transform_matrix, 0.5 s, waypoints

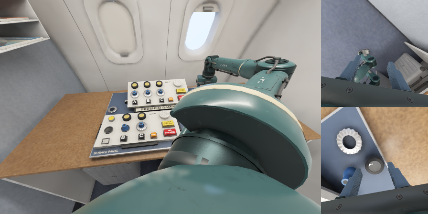R 172 -732 62, 0 0 -100, -90 -43 0, 58. L 239 438 196, 0 0 -100, 92 -40 0, 60. Base. Head -57 42. Camera 75 -70 477, 41 -62 -67, -83 -55 0
right matrix: 0.428 -0.904 -0.002 0.172 -0.904 -0.428 0.002 -0.732 -0.002 0.001 -1.000 0.062; gripper: 0.058
left matrix: 0.401 0.916 -0.002 0.239 0.916 -0.401 0.003 0.438 0.002 -0.003 -1.000 0.196; gripper: 0.060
base: 0.000 0.000 0.000
head: -0.986 0.730

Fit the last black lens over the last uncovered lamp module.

right matrix: 0.428 -0.904 -0.002 0.171 -0.904 -0.428 0.002 -0.732 -0.002 0.001 -1.000 0.039
left matrix: 0.401 0.916 -0.002 0.239 0.916 -0.401 0.003 0.438 0.002 -0.004 -1.000 0.196
